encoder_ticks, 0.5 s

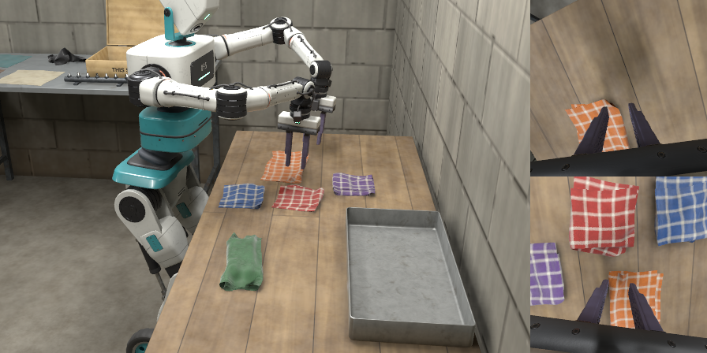R joints 91 17 -94 83 95 -87 -22, 476 -43 64, -6 1 -100, -100 3 6, 40. L joints 106 36 -116 92 108 -76 -42, 479 189 64, -9 -2 -100, 100 -3 -8, 40. Torso joints 334. Base. Camera 914 -1910 876, -25 88 -41, 96 28 0
3084,2239,973,2992,3130,1060,1793,40,3254,2454,727,3090,3275,1187,1569,40,334,0,0,2048

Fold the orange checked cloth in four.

3113,2296,968,3201,3115,1094,2163,40,3252,2432,751,3065,3266,1183,1361,40,333,0,0,2048
